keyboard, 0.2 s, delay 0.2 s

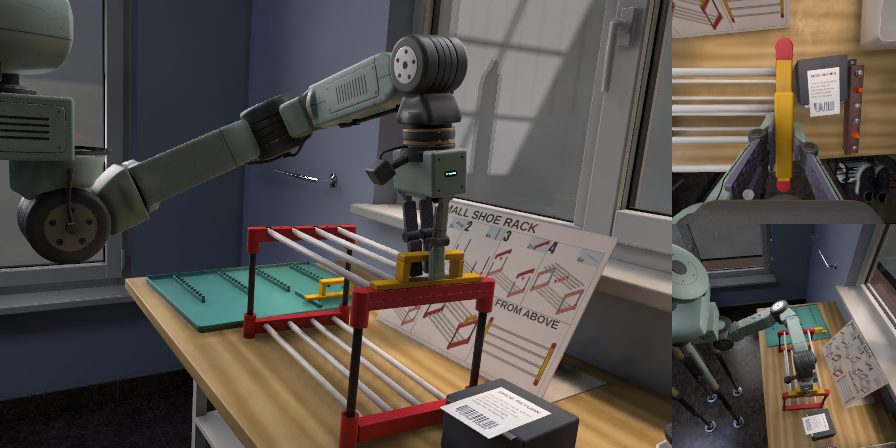R 132 165 689, 12 99 5, 46 -1 -89, 17. Base. Camera 1200, 1 18 98, 100 -7 0

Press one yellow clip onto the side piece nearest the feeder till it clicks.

> a1 x17
